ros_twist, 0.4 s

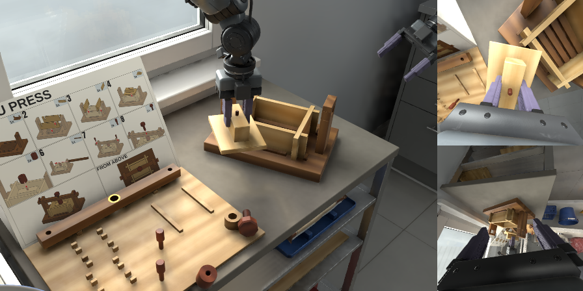R 308 -234 199, 14 74 -66, -95 -9 -29, 94. L 311 262 167, 0 0 -100, -27 -96 0, 35. Base. Camera -453 725 756, 70 -38 -60, -47 -88 2

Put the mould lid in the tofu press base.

right_twist: {linear: {x: 0.000, y: 0.000, z: 0.000}, angular: {x: 0.00, y: 0.00, z: 0.00}}
right_gripper: {position: 0.094}
left_twist: {linear: {x: 0.045, y: -0.121, z: 0.026}, angular: {x: 0.00, y: 0.00, z: 0.73}}
left_gripper: {position: 0.000}
cmd_vel: {linear: {x: 0.000, y: 0.000}, angular: {z: 0.000}}
